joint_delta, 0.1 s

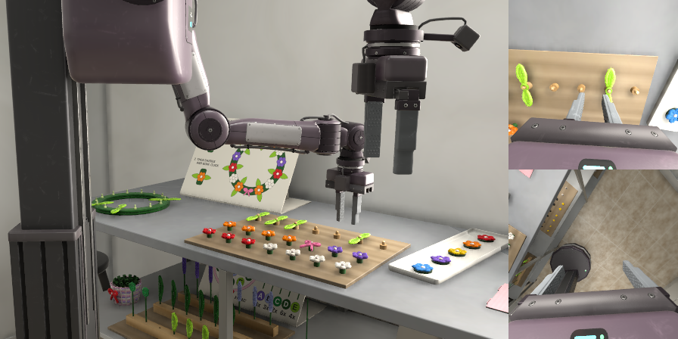R joints -30 120 23 122 -67 16 139, 393 -329 330, 0 0 -100, 0 -100 0, 110. L joints 14 2 8 75 11 -89 25, 517 307 69, 0 1 -100, 71 -70 -1, 32. Torso joints 850. Base. Camera 176 -974 434, 8 98 -18, 100 -8 1

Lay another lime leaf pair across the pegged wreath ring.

R502499499502499500500500 L536494474457518513529500 B500500500
